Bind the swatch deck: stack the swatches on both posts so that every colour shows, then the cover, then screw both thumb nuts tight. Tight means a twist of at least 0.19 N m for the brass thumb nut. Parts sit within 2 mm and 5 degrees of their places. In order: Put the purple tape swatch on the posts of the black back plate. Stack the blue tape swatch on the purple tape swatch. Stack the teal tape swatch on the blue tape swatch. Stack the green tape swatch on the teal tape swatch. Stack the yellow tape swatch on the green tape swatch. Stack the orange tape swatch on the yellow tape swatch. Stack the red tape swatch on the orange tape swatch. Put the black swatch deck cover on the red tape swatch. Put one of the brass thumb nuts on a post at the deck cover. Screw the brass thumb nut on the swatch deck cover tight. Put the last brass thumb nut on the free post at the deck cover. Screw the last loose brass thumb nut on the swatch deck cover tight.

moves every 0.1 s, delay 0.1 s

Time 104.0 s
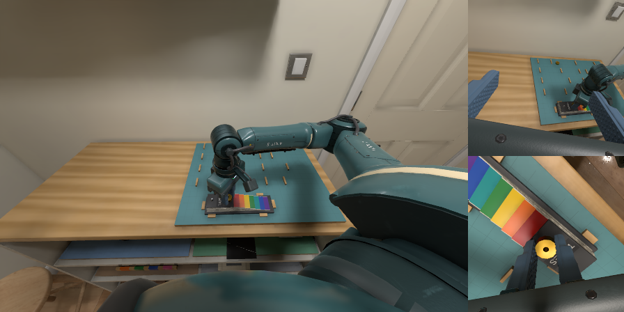C540 R495604322500600500434500425022e569555336 L432514281525541588597498474110e373549220 E469540

R500500500500562501500
R500500500500562501500
R500500500500563501500e500502499
R500500500500563501500
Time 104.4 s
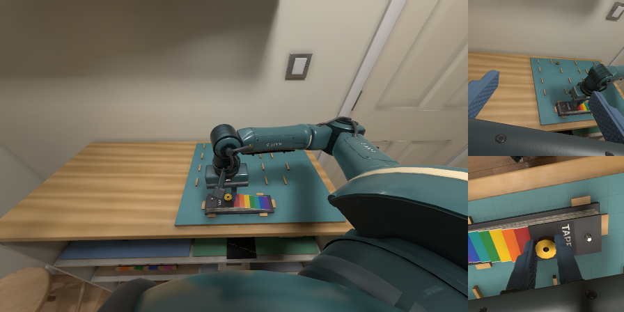C540 R495604322501600500400501504022e568557335 L432514281525541588597498474110e373549220 E469540

R500500500500563501500
R500500500500563501500
R500500500501562501500
R500500500501563501500e502501500
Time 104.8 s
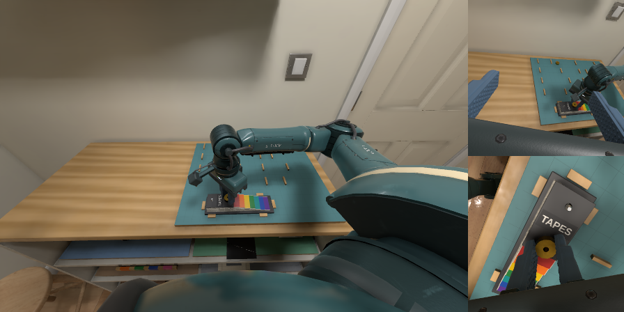C540 R495605322501600500441501581022e568559335 L432514281525541588597498474110e373549219 E469540

R500500500501563501500
R500500500500562501500
R500500500500562501500
R500500500501563500500
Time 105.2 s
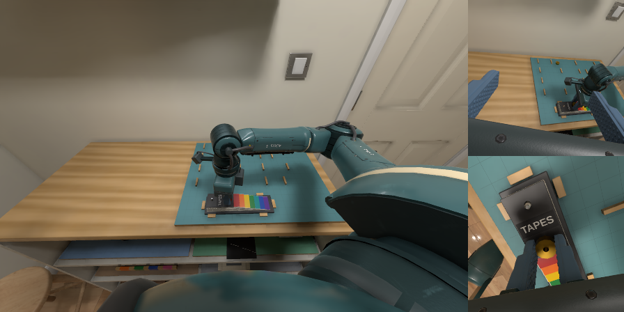C540 R495604322500600500526500597022e568560335 L432513281525541588597498474110e373549220 E469540

R500500500500563500500
R500500500500562500500
R500500500500561500500e500503499
R500500500500549500500
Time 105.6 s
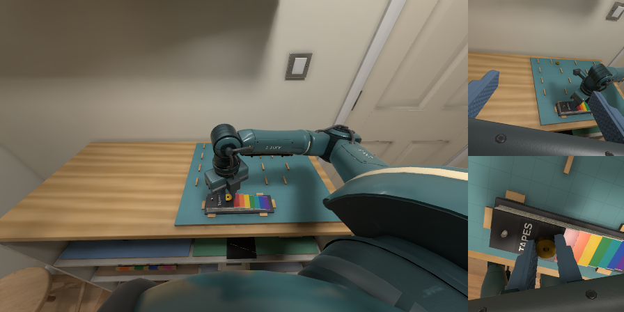C540 R495604322500600500591500541022e568562334 L432513281525541588597498474110e373549220 E469540

R500500500500534500500
R500500500500524500500
R500500500500521500500
R500500500500520500500
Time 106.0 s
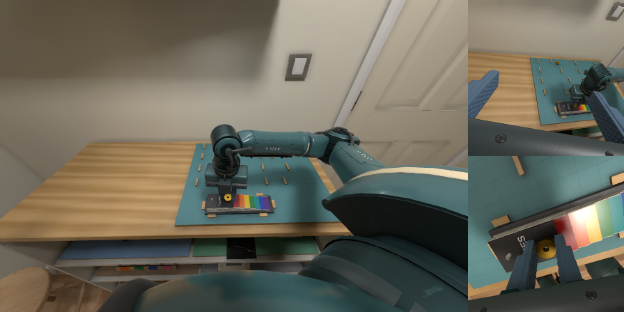C540 R495605322500600500599499486022e568564334 L432514281525541588597498474110e373549219 E469540

R500500500500520500500
R500500500500521501500
R500500500501521501500
R500500500501521500500
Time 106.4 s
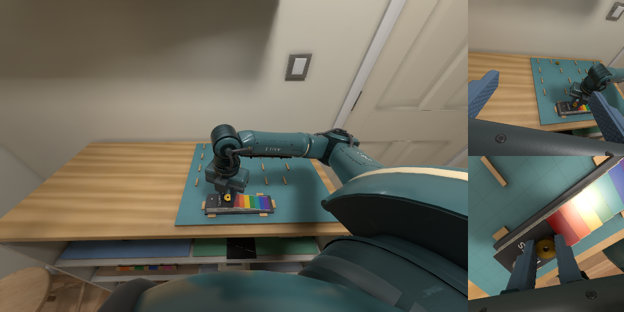C540 R495605322500600500591499458022e568565333 L432514281525541588597498474110e373549219 E469540

R500500500500520500500
R500500500500520501500
R500500500500520501500
R500500500500514500500
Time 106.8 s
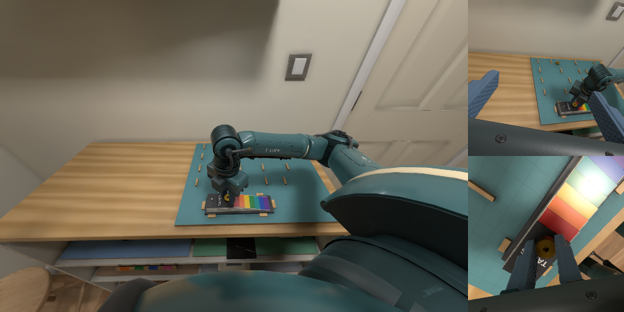C540 R495605322500600500574500433022e568566333 L432514281525541588597498474110e373549219 E469540

R500500500500506500500
hold
hold
R500500500500500500515
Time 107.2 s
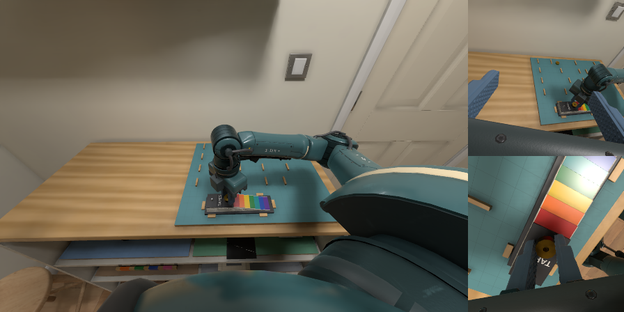C540 R495605322500600500565500424022e568566333 L432514281525541588597498474110e373549219 E469540

R500500500500500500509
hold
hold
R500500500500490500500
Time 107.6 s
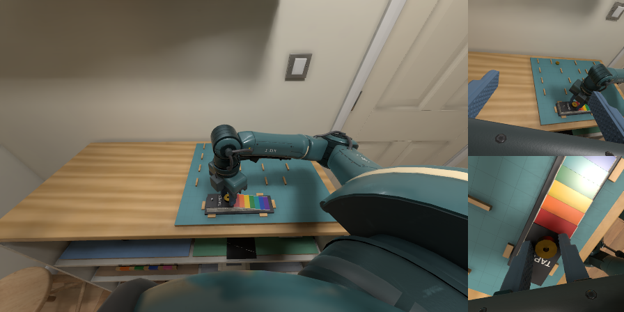C540 R495605322500600500565500424031e568566333 L432514281525541588597498474110e373549219 E469540

R500500500500468500500
R500500500500448500500
R500500500500439500500
R500500500500438500500e501492502
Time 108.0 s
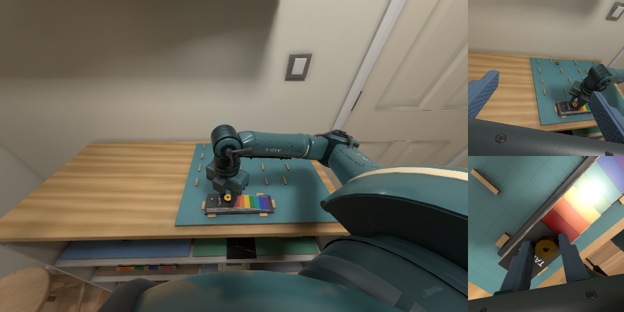C540 R495605322500600500590500456031e568565333 L432514281525541588597498474110e373549219 E469540

R500500500500437499500
R500500500500437499500
R500500500500438500500
R500500500500438500500
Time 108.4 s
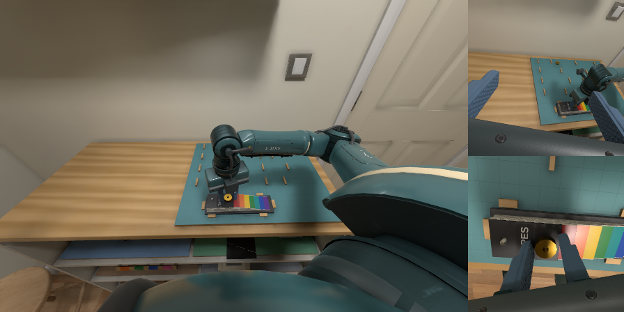C540 R495605322501600500591499542031e568562334 L432514281525541588597498474110e373549219 E469540

R500500500500438500500
R500500500500437500500
R500500500500437499500
R500500500500438499500
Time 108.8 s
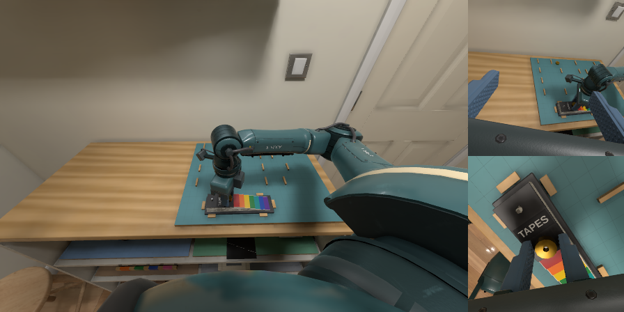C540 R495605322500600500524500597031e569560334 L432514281525541588597498474110e373549220 E469540

R500500500500438500500
R500500500500437500500
R500500500500437500500
R500500500500438499500
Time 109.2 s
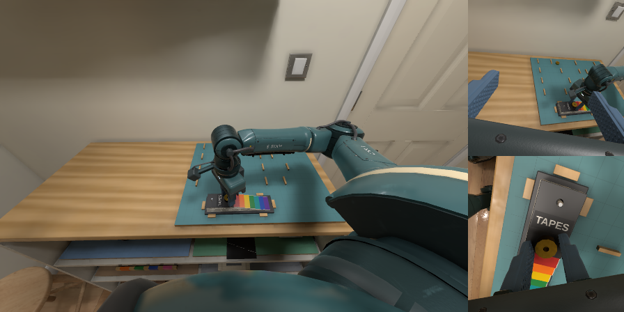C540 R495605322500600500439500580031e569559335 L432514281525541588597498474110e373549220 E469540

R500500500500438499500
R500500500500438499500
R500500500500437500500
R500500500500437500500e501492501
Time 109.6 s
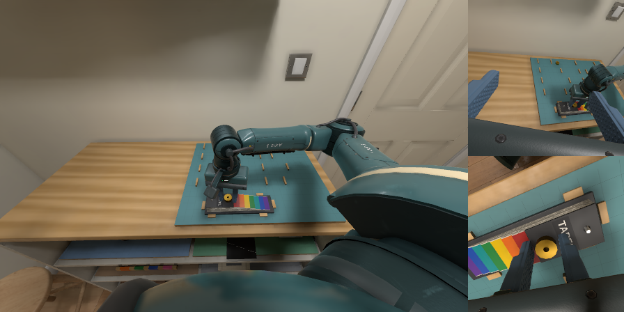C540 R495605322500600500400500503031e568557335 L432514281525541588597498474110e373549220 E469540

R500500500500437499500
R500500500500438499500
R500500500499437499500
R500500500500447499500
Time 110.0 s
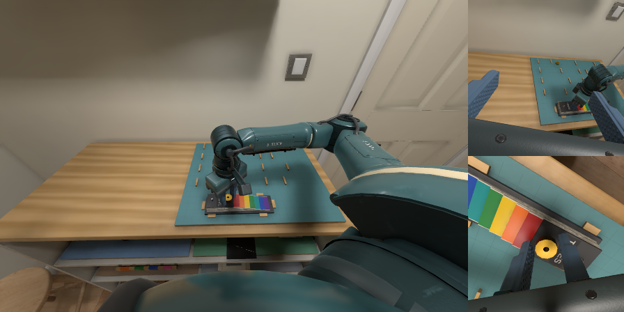C540 R495605322500600500435500424031e569555336 L432514281525541588597498474110e373549219 E469540

R500500500500469500500
hold
hold
hold
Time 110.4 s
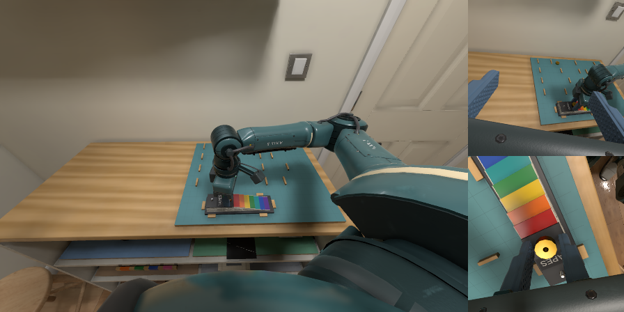C540 R495605322500600500479500402031e569554336 L432514281525541588597498474110e373549219 E469540

R500500500500500500478
hold
hold
hold
hold
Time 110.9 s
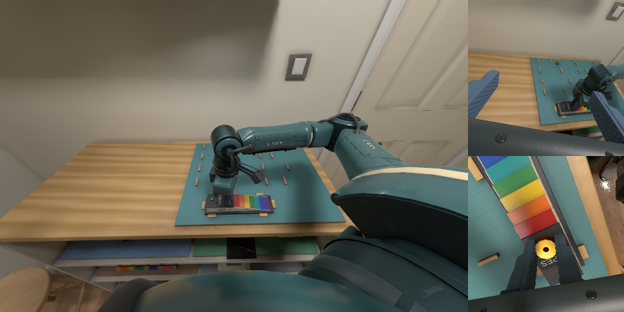C540 R495605322500600500479500402021e569554336 L432514281525541588597498474110e373549219 E469540

hold
R500500500500509500500
R500500500500531500500
R500500500500550500500
R500500500500559500500
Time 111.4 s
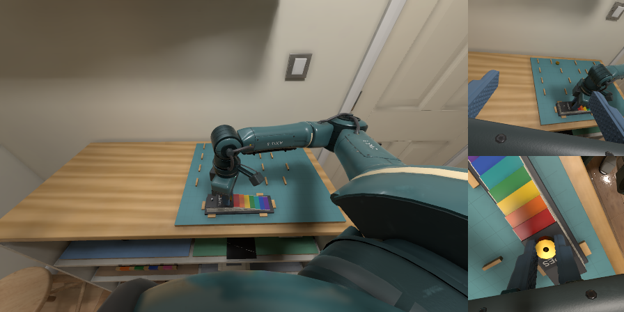C540 R495605322500600500462500408021e569555336 L432514281525541588597498474110e373549219 E469540

R500500500500560500500
R500500500500560500500e500501500
R500500500500560501500
R500500500500560501500
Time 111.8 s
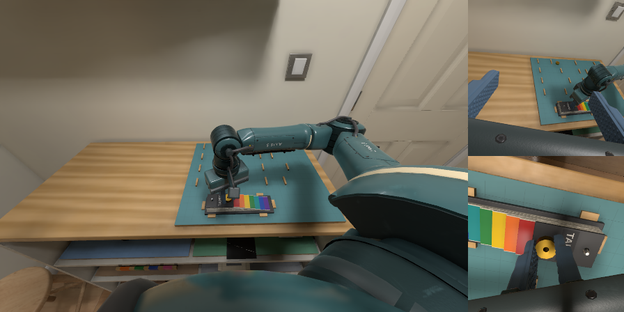C540 R495605322500600500406500467021e568556335 L432514281525541588597498474110e373549219 E469540

R500500500500560501500
R500500500500560501500
R500500500501560501500
R500500500501560501500
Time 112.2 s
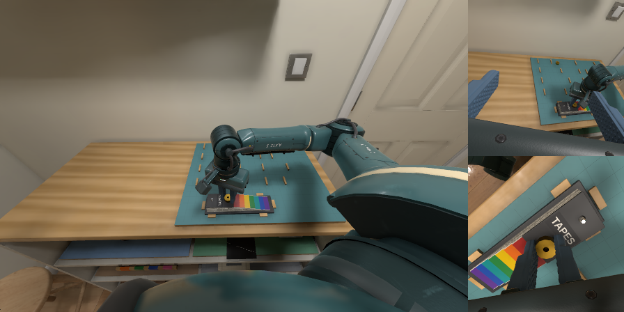C540 R495605322500600500413501550021e569558335 L432514281525541588597498474110e373549219 E469540

R500500500500551501500e501502499
R500500500500529501500
hold
R500500500500501500500
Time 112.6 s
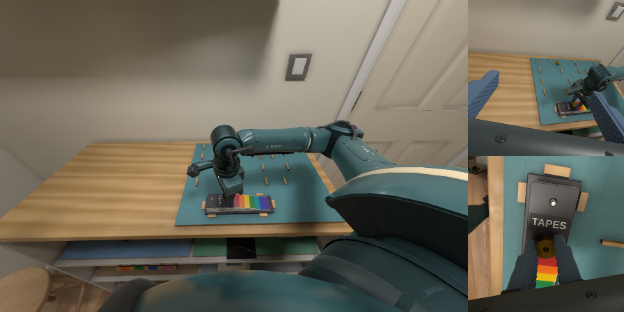C540 R495605322500600500464500593021e568559335 L432514281525541588597498474110e373549219 E469540

hold
hold
R500500500500512500500
R500500500501524500500
R500500500501530500500
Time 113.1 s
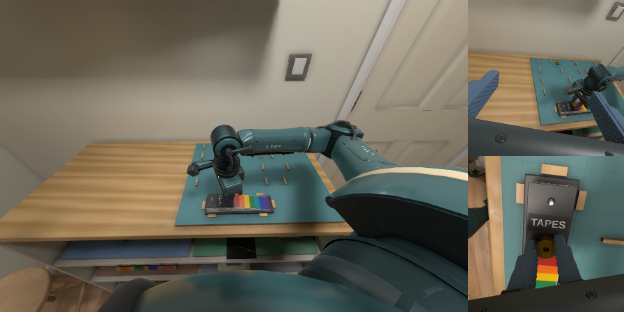C540 R495605322500600500470501595021e568559335 L432514281525541588597498474110e373549219 E469540

R500500500500531500500
R500500500500531501500
R500500500501530501500
R500500500501530500500e500498501
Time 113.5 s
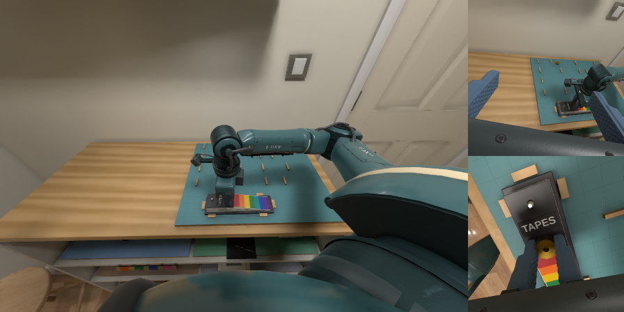C540 R495605322500600500513500599021e568561334 L432514281525541588597498474110e373549219 E469540

R500500500500530500500
R500500500500530500500
R500500500500531500500
R500500500500531500500
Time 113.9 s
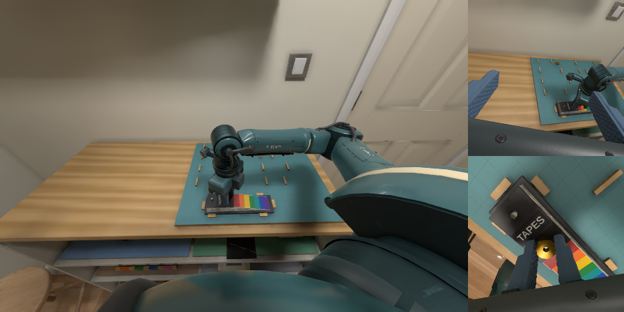C540 R495605322500600500553500585021e568560335 L432514281525541588597498474110e373549220 E469540

R500500500500531500500
R500500500500530500500
R500499500500529500500
R500499500501523500500
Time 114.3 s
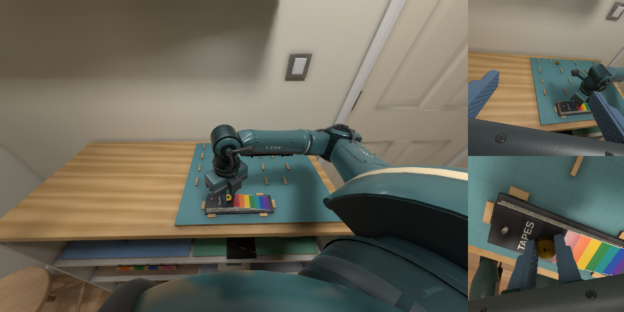C540 R495605322500600500584500554021e568562334 L432514281525541588597498474110e373549220 E469540

R500499500501516500500
R500500500500500500500
hold
hold
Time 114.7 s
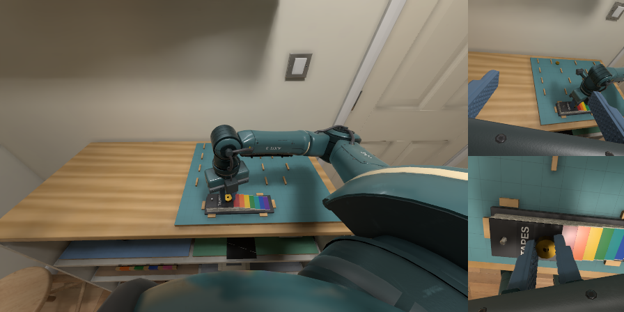C540 R495605322500600500593500536021e568562334 L432514281525541588597498474110e373549220 E469540

hold
hold
R500500500500499500515
R500500500500499500514
hold
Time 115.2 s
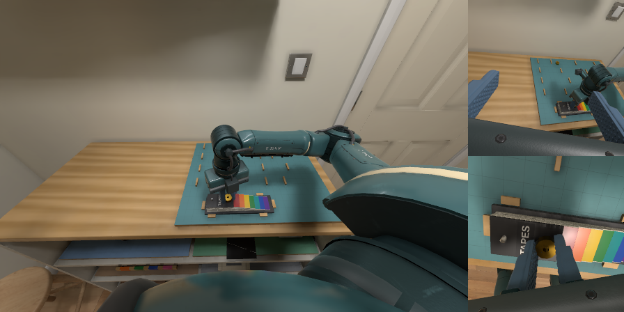C540 R495605322500600500592500538025e568562334 L432514281525541588597498474110e373549220 E469540

hold
hold
R500494500
R500484500
R500481505500497500500
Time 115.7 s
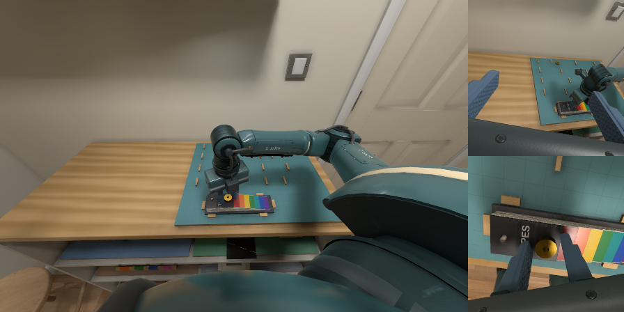C540 R495604322500600500592500539035e568562334 L432514281525541588597498474110e373549220 E469540

R500485513500491500500
R500493527500481499500
R499498541500470499500
R499500551500462499500
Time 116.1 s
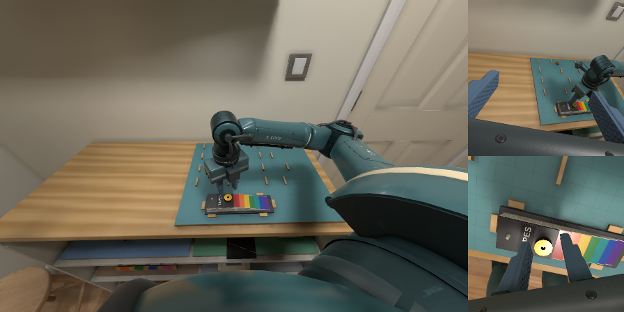C540 R495598328500600500586500551035e568559335 L432514281525541588597498474110e373549220 E469540

R499500556500459500500
R499501558500458500500
R499501559500457500500
R499501558501456500500
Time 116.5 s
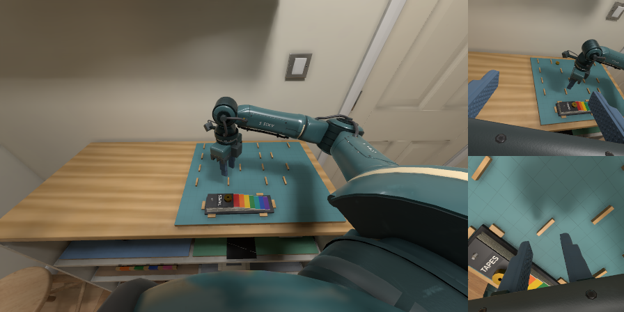C540 R495598350500600499545501589035e567556336 L432514281525541588597498474110e373549220 E469540

R499500558501456500500
R499501558501457499500
R499501558500457499500
R499505557500458499500
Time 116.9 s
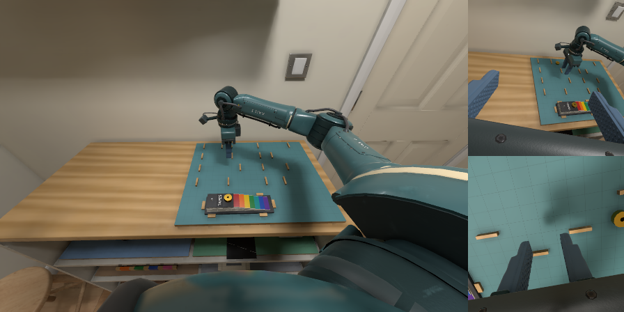C540 R494598374500600499485501599035e559553338 L432514281525541588597498474110e373549220 E469540

R499511554500460500500
R499515545501467500500
R499516532501476500500
R499512519501485499500
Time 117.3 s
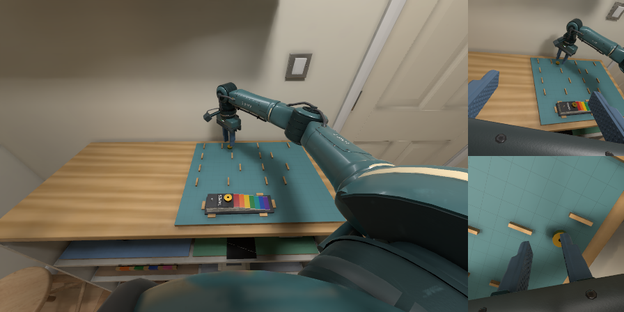C540 R494602395500600499436501577035e544551339 L432514281525541588597498474110e373549219 E469540

R499507508
hold
hold
R500500500
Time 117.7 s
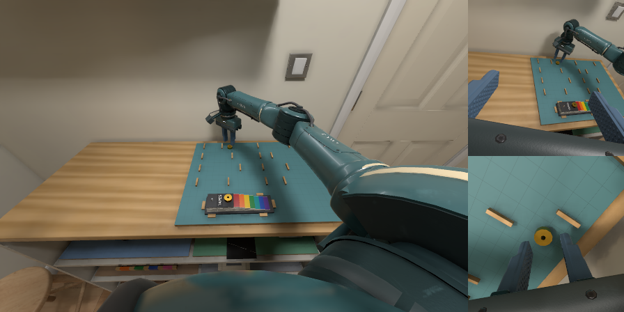C540 R494605400500600500427500568035e537551339 L432514281525541588597498474110e373549220 E469540

R500504499
R501512498
R501518497500500501500
R501518498
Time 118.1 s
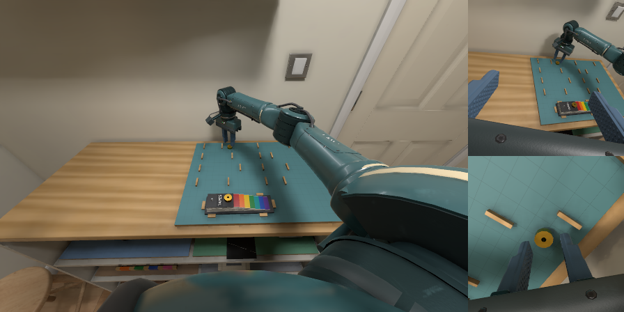C540 R494607400500600500427500568035e538552339 L432514281525541588597498474110e373549220 E469540

R500512499
hold
R500501500
hold
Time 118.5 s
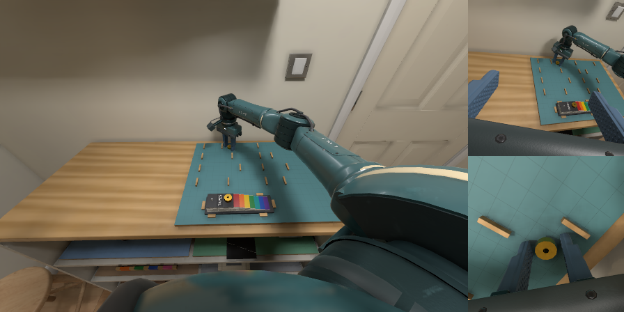C540 R494612399499600500427500568035e538554339 L432514281525541588597498474110e373549220 E469540

hold
R500500500500500500474
hold
hold
hold
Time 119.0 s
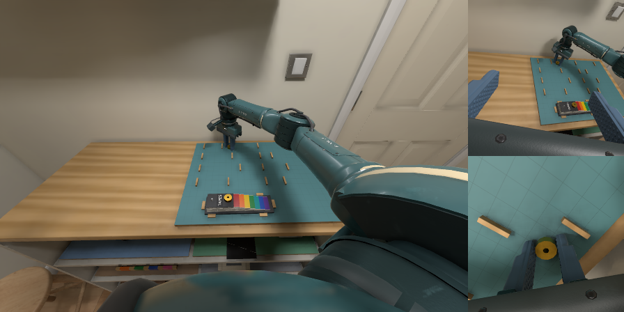C540 R494612399499600500427500568023e538554339 L432514281525541588597498474110e373549220 E469540

hold
hold
R500494500
R500485500
R499474496500497500500
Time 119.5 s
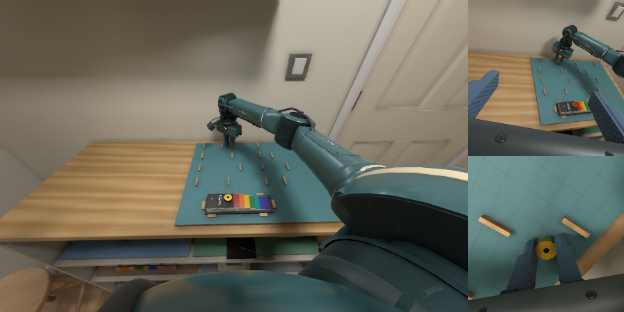C540 R494611399500600500427500568022e539554339 L432514281525541588597498474110e373549219 E469540

R498467489500491500500
R496469476500481500500
R494477461500469500500
R492486450499460499500
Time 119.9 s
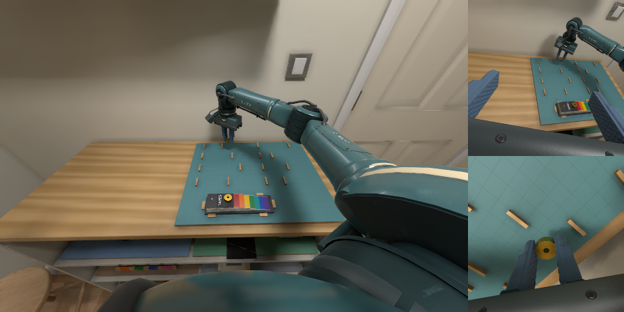C540 R493599392499600501415499553022e545550340 L432514281525541588596498474110e373549220 E469540

R491493444498455499500
R490498442498453499500
R491500441498453500500
R491500442499454500500
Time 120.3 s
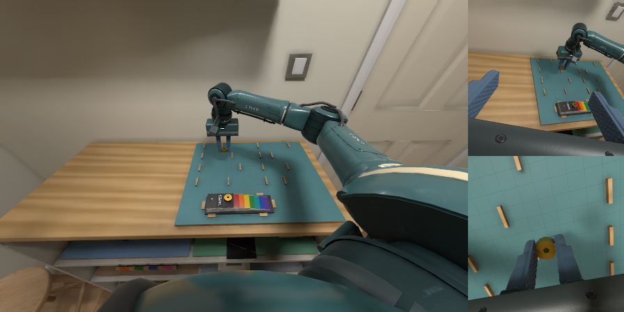C540 R489596370500600501400500492022e556550339 L432514281525541588596498474110e373549220 E469540

R491500442499454500500
R490500442499453499500
R491499442499453499500
R491499443499454499500
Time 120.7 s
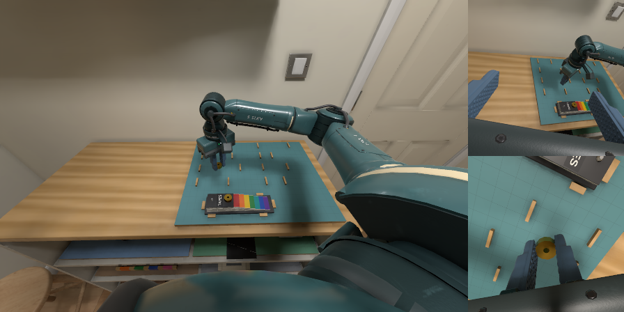C540 R486595346500600501427501432022e560551338 L432514281525541588596498474110e373549220 E469540

R491499445499456500500
R492500453499463500500
R494500467499474500500
R497500482499485499500
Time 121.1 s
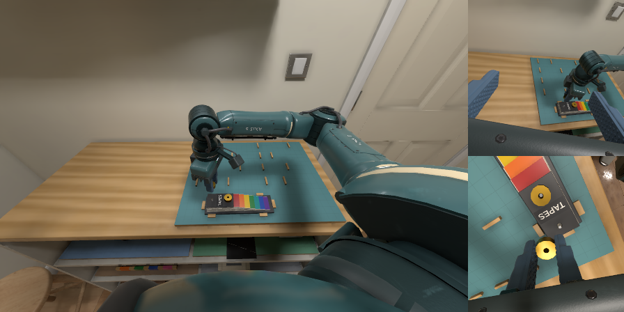C540 R483595325500600501475501403022e556552339 L432514281525541588597498474110e373549220 E469540

R499500493
R500500498
hold
hold
R502508499
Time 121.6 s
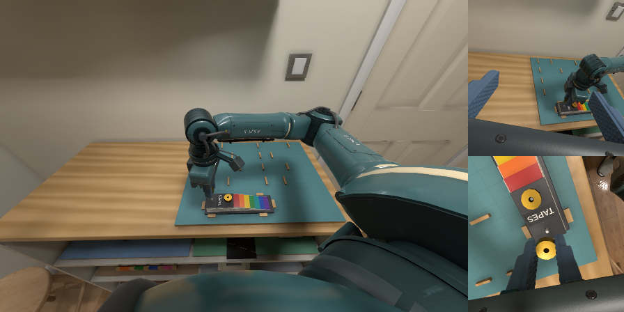C540 R482595322500600500484500401022e554552339 L432514281525541588597498474110e373549220 E469540

R503515498500500501500
R503516498
R501512499
R500507499
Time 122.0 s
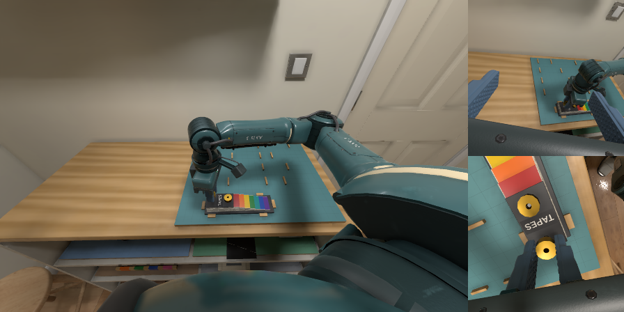C540 R483600321500600500484500401022e556554338 L432514281525541588597498474110e373549220 E469540

hold
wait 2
R500501500
R500502500
R500503500
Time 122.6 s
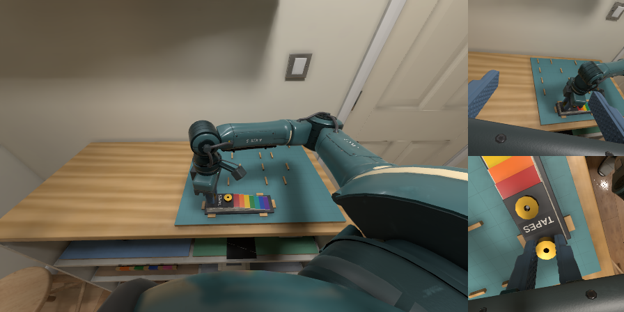C540 R483602321499600500484500401022e556555338 L432514281525541588597498474110e373549220 E469540

R500503500
R500503500
hold
hold
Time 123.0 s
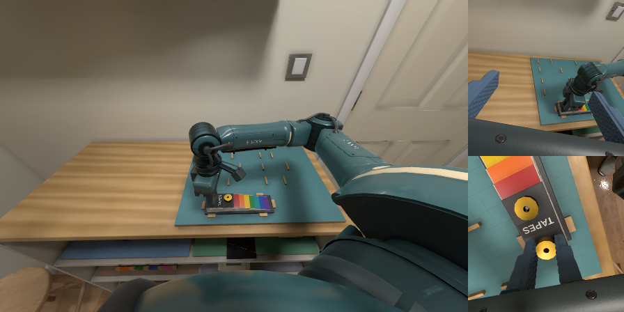C540 R483603322499600501484500401022e556556338 L432514281525541588597498474110e373549220 E469540

R501499500
R501497500
R501497500
hold
R500501500
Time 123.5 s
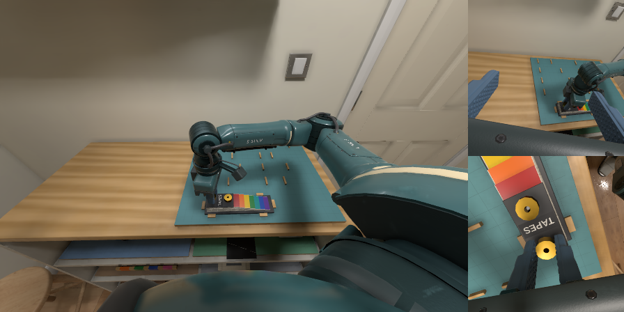C540 R484602321500600500484500401022e556555338 L432514281525541588597498474110e373549220 E469540

R500503500
hold
hold
R500501500
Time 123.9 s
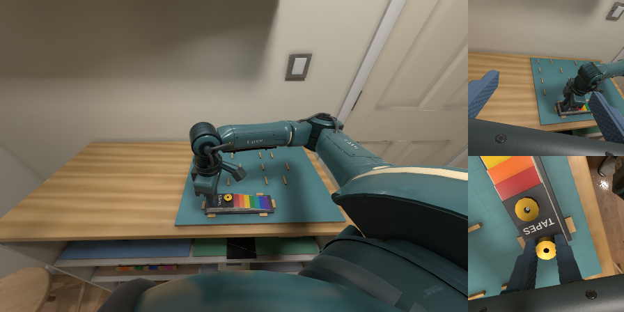C540 R484603322499600500484500401022e556556338 L432514281525541588597498474110e373549220 E469540

hold
R500502500
R500503500
R500504500500513500500
R500504500499537500500
R500504500499555500500
R500504501499562500500
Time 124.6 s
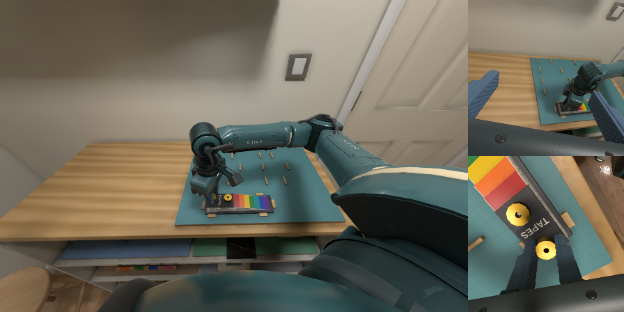C540 R484603321499600500453500412022e556556338 L432514281525541588597498474110e373549220 E469540

R501504501500563500500
R501503500499563500500
R502500500500563500500
R502499501500564500500
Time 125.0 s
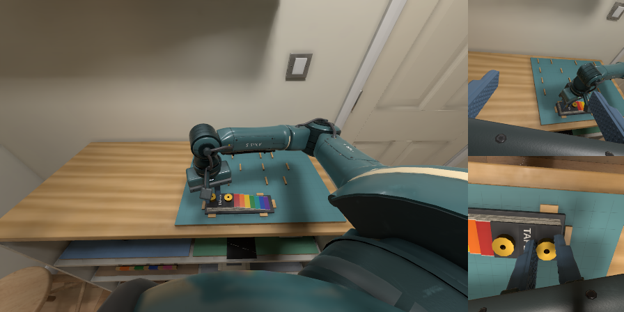C540 R483604321499600500402499481021e556559337 L432514281525541588597498474110e373549220 E469540

R503499501500564500500
R503499501499564500500
R504499501499564500500e502503499
R504499500500563500500
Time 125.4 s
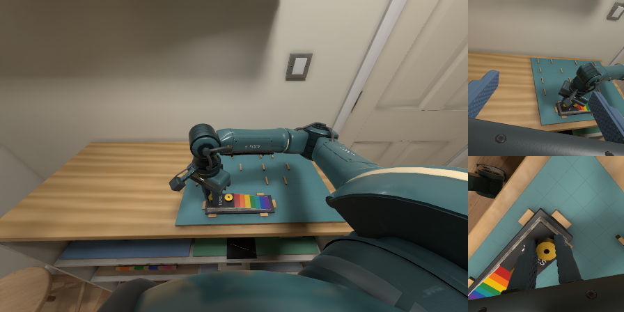C540 R483604321499600500424500565021e556562337 L432514281525541588597498474110e373549220 E469540

R504499500500563500500
R503499500500563500500
R503499500500564500500e501495501
R503499500500564500500
